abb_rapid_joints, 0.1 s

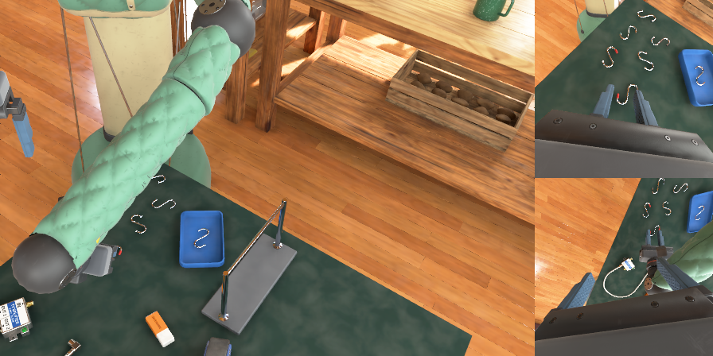R joints 96 31 -84 85 94 -99 55, 881 -105 292, 0 0 -100, 0 100 0, 110. L joints 88 5 -113 47 120 -110 23, 879 20 29, -64 20 -74, 30 95 0, 35. Torso joints 630. Camera 1473 191 843, -68 14 -72, 12 99 9
T_ROB_R: MoveAbsJ [95.7,30.5,-84.5,85.0,93.6,-98.5,54.9], vmax, fine, tool0;
T_ROB_R: g_MoveTo 110.0;
T_ROB_L: MoveAbsJ [87.7,5.2,-112.9,47.0,119.9,-110.2,23.0], vmax, fine, tool0;
T_ROB_L: g_MoveTo 35.1;
Set_torso [630.4];

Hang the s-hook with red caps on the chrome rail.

T_ROB_L: MoveAbsJ [87.3,5.2,-112.8,46.8,119.6,-110.0,22.8], vmax, fine, tool0;
